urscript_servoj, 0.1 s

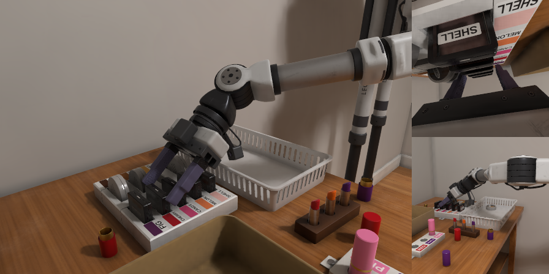R joints -17 91 102 78 -46 -53 -72, 972 -239 60, 76 -12 -64, 16 99 -1, 66. Torso joints 572. Camera 1246 111 316, -69 -63 -36, -66 75 -3
servoj([-0.3052, 1.5903, 1.7769, 1.3546, -0.7991, -0.9216, -1.2582])
rq_move(101)
set_torso([0.572])

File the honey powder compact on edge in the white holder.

servoj([-0.3057, 1.5927, 1.7747, 1.3557, -0.8022, -0.9236, -1.2561])
